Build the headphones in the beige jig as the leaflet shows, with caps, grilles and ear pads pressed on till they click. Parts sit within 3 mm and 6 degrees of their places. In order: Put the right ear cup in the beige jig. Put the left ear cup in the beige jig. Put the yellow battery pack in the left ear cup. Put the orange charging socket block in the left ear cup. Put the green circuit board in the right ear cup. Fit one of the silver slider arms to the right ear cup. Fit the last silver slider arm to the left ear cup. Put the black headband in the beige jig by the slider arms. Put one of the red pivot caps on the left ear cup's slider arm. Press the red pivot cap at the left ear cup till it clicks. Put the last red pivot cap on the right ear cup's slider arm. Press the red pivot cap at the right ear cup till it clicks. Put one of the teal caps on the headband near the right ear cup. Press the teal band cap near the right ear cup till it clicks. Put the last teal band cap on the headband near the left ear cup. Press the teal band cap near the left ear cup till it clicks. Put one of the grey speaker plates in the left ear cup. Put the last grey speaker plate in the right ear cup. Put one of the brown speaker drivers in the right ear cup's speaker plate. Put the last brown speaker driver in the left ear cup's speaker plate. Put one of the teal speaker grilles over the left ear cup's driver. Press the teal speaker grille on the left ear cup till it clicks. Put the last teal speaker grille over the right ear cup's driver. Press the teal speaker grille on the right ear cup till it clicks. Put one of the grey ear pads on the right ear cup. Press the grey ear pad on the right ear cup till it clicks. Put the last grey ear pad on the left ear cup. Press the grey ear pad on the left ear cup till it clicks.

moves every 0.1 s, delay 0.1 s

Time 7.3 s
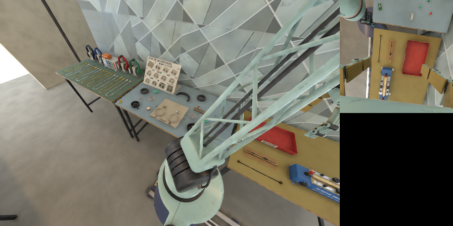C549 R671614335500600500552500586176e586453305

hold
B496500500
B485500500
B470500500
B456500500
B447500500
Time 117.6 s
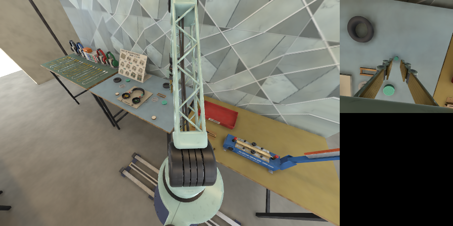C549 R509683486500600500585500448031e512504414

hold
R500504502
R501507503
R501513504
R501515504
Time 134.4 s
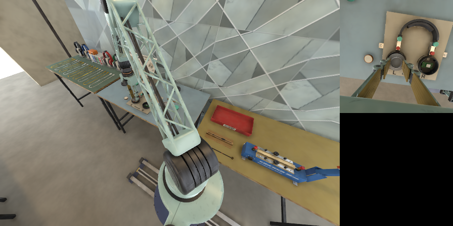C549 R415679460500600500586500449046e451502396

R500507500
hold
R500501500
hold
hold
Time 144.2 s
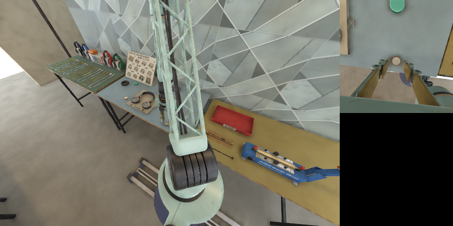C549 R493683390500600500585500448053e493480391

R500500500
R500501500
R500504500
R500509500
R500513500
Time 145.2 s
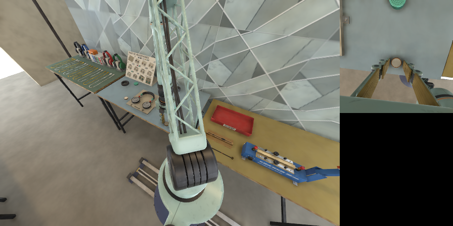C549 R493689391500600500585500448053e491486397

R500500500500499501483
hold
R501500500500500500500
hold
hold
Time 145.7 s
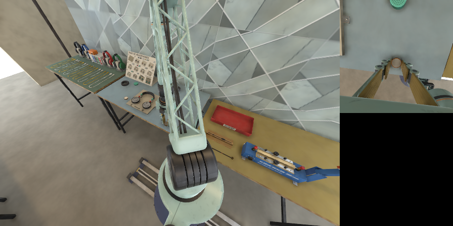C549 R493689391500600500586500448039e492486397

hold
R499494500
R498487501
R493479507
R487475514
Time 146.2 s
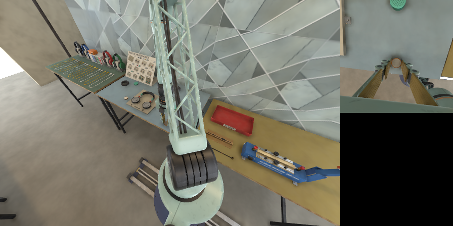C549 R492685391500600500586500448039e492481392

R481477521
R477483526
R472489532
R465490537
R459492542
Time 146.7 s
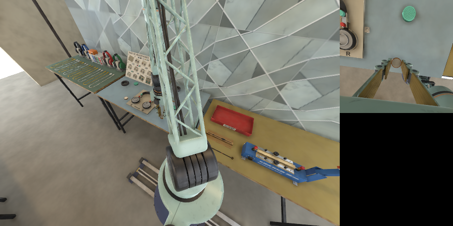C549 R481675404501600499585499448039e485475383

R456494545
R456496546
R457496544
R459497542
R462499539
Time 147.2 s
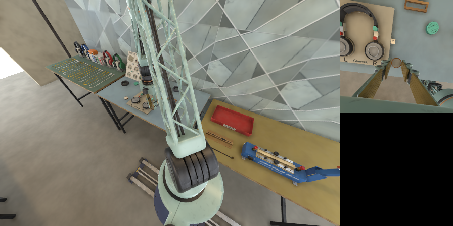C549 R458672427502600498586498448039e474480385

R468502534
R475507527
R483510519
R492511509
R498509501
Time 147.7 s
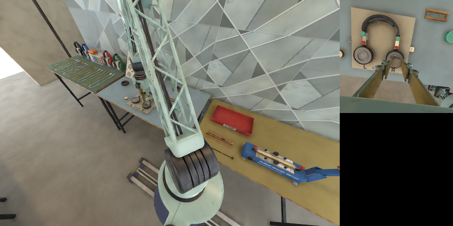C549 R445675442501600499586499448039e468487390

hold
R501501499
hold
hold
R500504500
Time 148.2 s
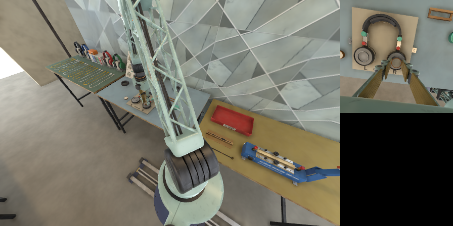C549 R445676441500600500586500448039e468488391

R500508500
R500510500
R500508500
hold
hold
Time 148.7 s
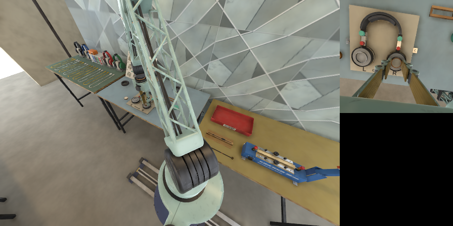C549 R445680442500600500586500448039e467490393

hold
hold
R500500500500500500510
R500500500500500500507
hold
hold
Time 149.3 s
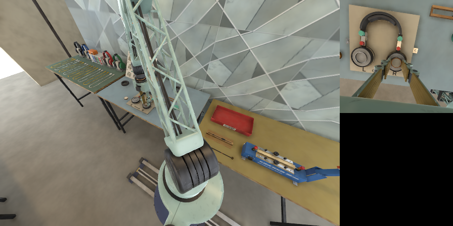C549 R445680441500600500586500448049e467490393

hold
hold
R500494500
R498488501500500500507
R486484508
R471487516
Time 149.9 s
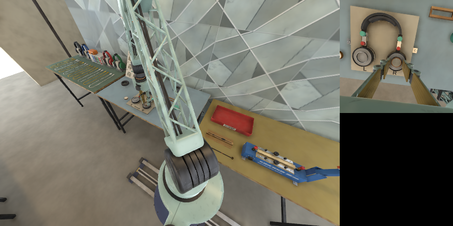C549 R444677442500600500586500448046e467488391

R457493523
R449499527
R444503530
R442504531
R443505531
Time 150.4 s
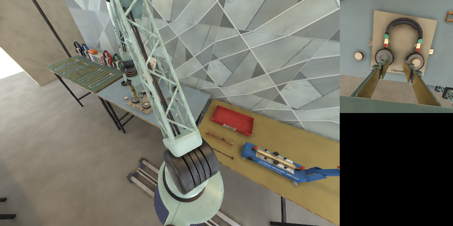C549 R420674455501600499586498448053e453498393

R444507531
R447508529
R452508526
R460510522
R470511517
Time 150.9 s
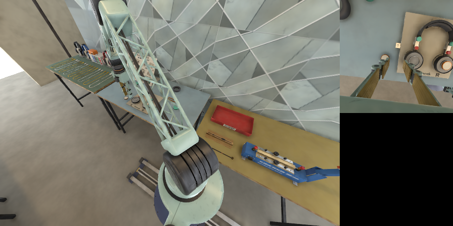C549 R393678470502600498585497448053e439516398

R482512510
R492510504
R498506502
hold
R501500500
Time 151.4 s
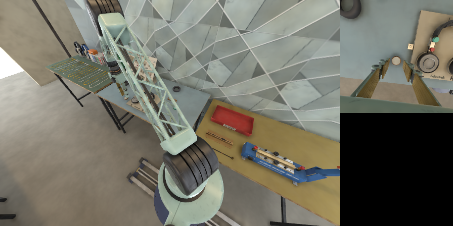C549 R386682473501600500586499448053e436521400

hold
R500501500
R500504500
R500509500
R500513501
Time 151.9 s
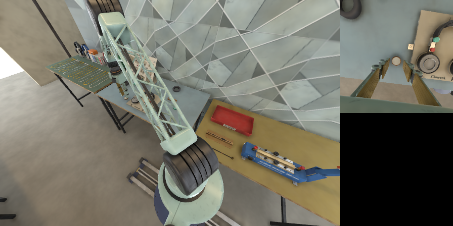C549 R386683473500600500586500448053e436521400

R500514500
R500511500
R500506500
hold
R500500500500500500482
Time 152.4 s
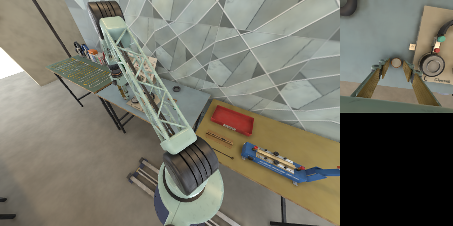C549 R386688473500600500586500448053e435524401

hold
hold
hold
hold
hold
R500494500
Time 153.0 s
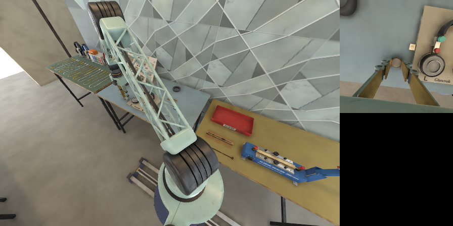C549 R386688473500600500586500448039e435524401

R501486500
R506475497
R514470493
R528471486
R541478481
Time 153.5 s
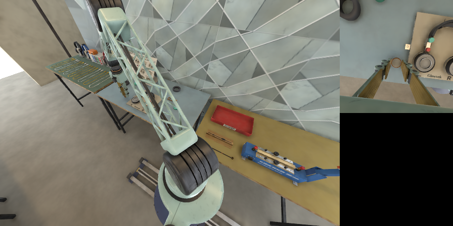C549 R392677471499600501586501448039e440512397

R547488478
R547494478
R540500481
R531504485
R518508492
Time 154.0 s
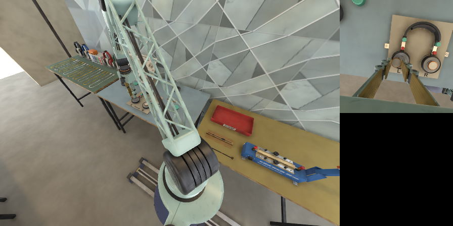C549 R413674460498600501586502448039e452499394

R506509497
R500507500
hold
hold
hold
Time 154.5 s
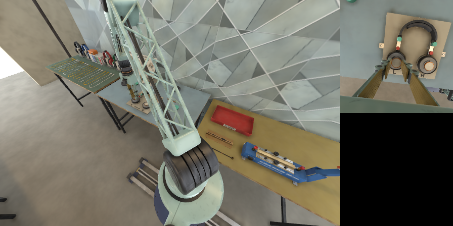C549 R415676460500600500586500448039e452501395

R500504500
R500507500
R500509500
R500508500
hold
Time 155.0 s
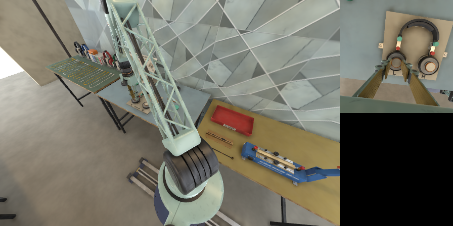C549 R415680460500600500586500448039e451503396

hold
hold
hold
R500500500500500500510
R500500500500500500507
hold
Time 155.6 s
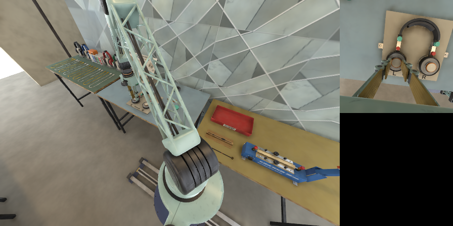C549 R415680460500600500586500448041e451503396

hold
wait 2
R500493500
R500486500
R500483500
R500487500
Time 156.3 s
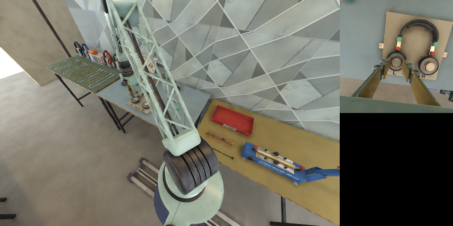C549 R415676460500600500586500448046e452500394

R500493500500500500500
hold
hold
hold
B503500500
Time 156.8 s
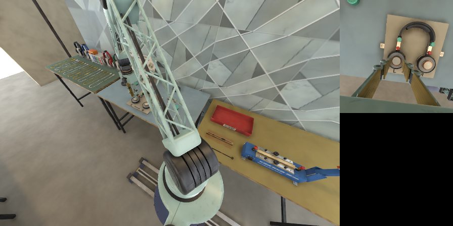C549 R415674460500600500586500448046e453499393

B513499500
B528499500
B542500499
B552501499
B557500500
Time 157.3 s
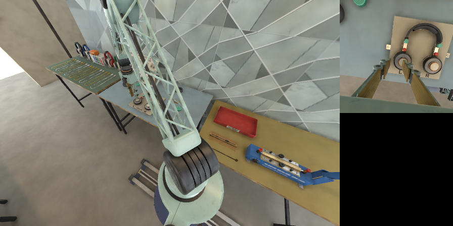C549 R415673460499600501586501448046e450498395

B557499500
B552500499
B543500499
B531500500
B516500500
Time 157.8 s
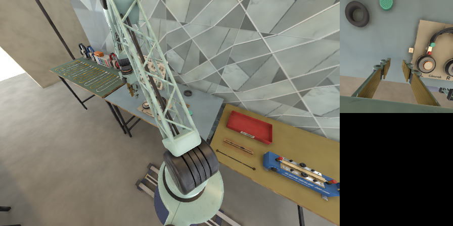C549 R415674460500600500586500448046e452499394

hold
hold
hold
hold
hold
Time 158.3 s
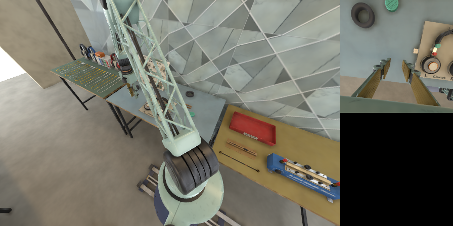C549 R415673460500600500586500448046e453499393

hold
R501495503
R503490508500500500521
R508491523
R513497540
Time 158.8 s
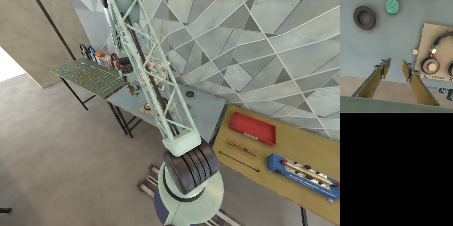C549 R416670464500600501586500448047e454498395

R518505553
R520507559
R521509563
R521511564
R520512560
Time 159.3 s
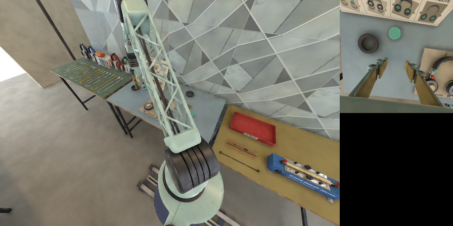C549 R426673494500600498586499448067e462515410

R519513555
R516513546
R512514536
R507513522
R503511510
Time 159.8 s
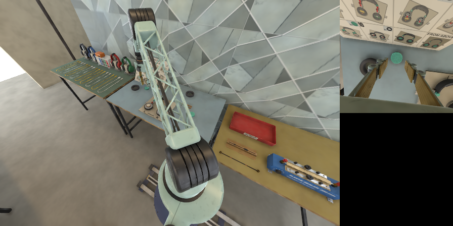C549 R433680515500600498586499448067e467533422

R501507502
hold
hold
hold
R500504499
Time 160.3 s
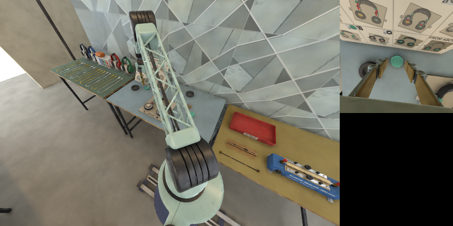C549 R434681516500600500586500448067e467533422

R500509499
R501514499
R501516499
R501514499
R500510500
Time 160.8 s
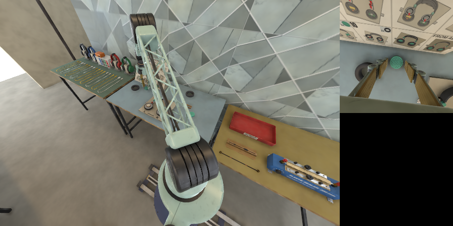C549 R434688516500600500586500448067e467537423

hold
R500501500
R500500500500500500482
R500500500
hold
hold
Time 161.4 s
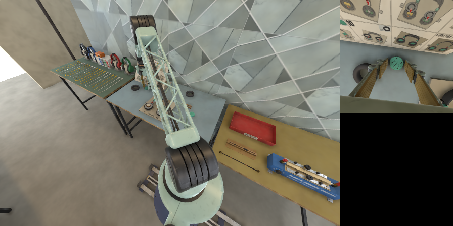C549 R434689516500600500586500448054e466537424

hold
hold
R500493499
R500485497
R502475488
R505472476
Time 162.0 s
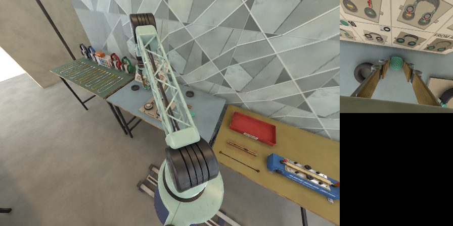C549 R434685515500600501586501448052e467532422

R508474461
R510480450
R512487442
R513490437
R514493433
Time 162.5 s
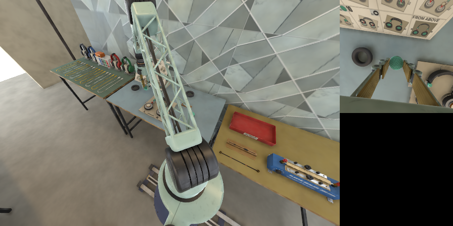C549 R439674491499600503586502448052e470506407

R514495432
R514495433
R513496434
R513497438
R512500444
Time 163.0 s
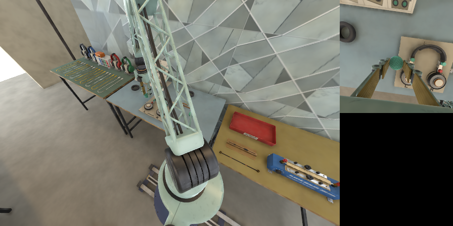C549 R446672456499600503586502448052e471487392

R510504454
R507508464
R504511479
R501511492
R500508500
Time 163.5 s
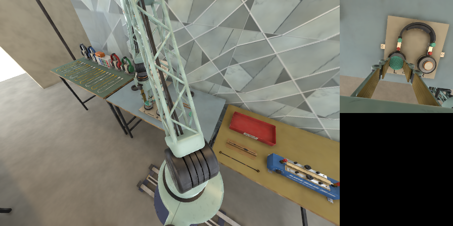C549 R450675438500600501586501448052e471485389

hold
hold
hold
R500504499
R500507499
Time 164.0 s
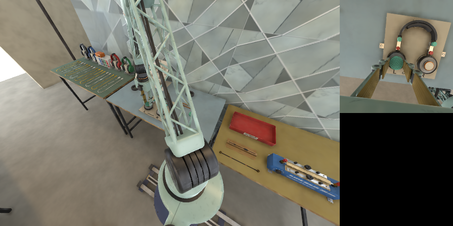C549 R450676438500600500586500448052e470486390

R500508500
R500507500
R500507500
R500506500
R500504500
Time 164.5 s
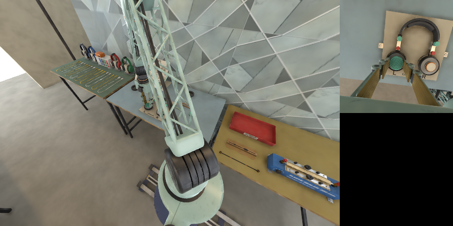C549 R450680438500600500586500448052e469488392

hold
hold
R500501500500500500510
R500501500500500500508
hold
hold
